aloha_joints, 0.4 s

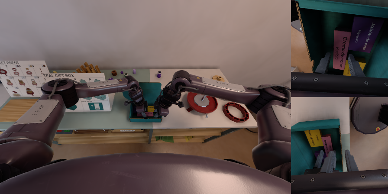R joints 74 41 -87 113 -73 -9 68, 401 -68 142, 0 26 -97, -100 0 0, 26. L joints 73 21 -100 81 -63 0 59, 453 6 47, -12 -25 -96, 99 0 -12, 42. Torso joints 799. Base. Head 0 54. Camera 130 0 700, 58 0 -81, 0 -100 0
[1.278, 0.358, -1.743, 1.410, -1.094, 0.007, 1.034, 0.38, 1.287, 0.724, -1.520, 1.975, -1.276, -0.163, 1.188, 0.23, 0.799, 0.000, 0.000, 0.000, -0.001, 0.947]

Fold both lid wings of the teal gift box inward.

[1.423, 0.516, -1.690, 1.665, -1.224, 0.030, 1.004, 0.25, 1.427, 0.763, -1.599, 1.961, -1.276, -0.058, 1.034, 0.23, 0.799, 0.000, 0.000, 0.000, -0.003, 0.945]
